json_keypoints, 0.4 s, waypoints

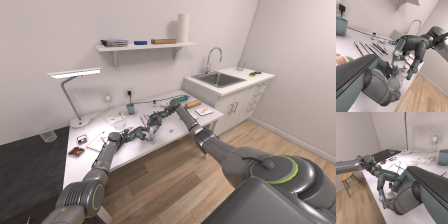R 695 -269 114, -44 58 -69, 79 62 2, 11, tips 18 37 147, 18 76 149, 8 54 75, -12 51 67, -26 49 61. L 695 -260 62, -47 -75 -47, -85 53 0, 37, tips 20 -27 148, 29 -82 149, 8 -82 149, -12 -51 66, -26 -50 60. Head -32 34. Camera 131 -49 674, 70 -44 -56, -53 -85 0
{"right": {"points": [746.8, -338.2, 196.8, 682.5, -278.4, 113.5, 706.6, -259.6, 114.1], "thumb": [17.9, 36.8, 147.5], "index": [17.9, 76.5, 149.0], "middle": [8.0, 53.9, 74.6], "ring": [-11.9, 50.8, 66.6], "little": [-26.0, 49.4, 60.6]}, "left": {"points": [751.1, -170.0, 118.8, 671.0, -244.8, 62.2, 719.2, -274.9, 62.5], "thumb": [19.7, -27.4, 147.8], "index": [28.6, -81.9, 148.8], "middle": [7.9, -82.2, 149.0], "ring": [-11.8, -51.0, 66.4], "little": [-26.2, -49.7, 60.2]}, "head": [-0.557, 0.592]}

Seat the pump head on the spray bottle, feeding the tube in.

{"right": {"points": [709.8, -354.2, 194.6, 681.9, -271.8, 111.3, 701.4, -267.4, 111.5], "thumb": [19.8, 57.0, 141.0], "index": [21.1, 56.4, 142.5], "middle": [8.0, 54.0, 74.7], "ring": [-12.0, 51.1, 66.2], "little": [-25.3, 49.0, 60.8]}, "left": {"points": [750.7, -169.7, 115.8, 676.6, -248.2, 59.3, 712.6, -270.7, 59.3], "thumb": [19.9, -48.9, 142.8], "index": [27.0, -71.5, 146.5], "middle": [7.1, -71.9, 145.4], "ring": [-12.1, -50.4, 66.5], "little": [-25.8, -49.7, 60.1]}}
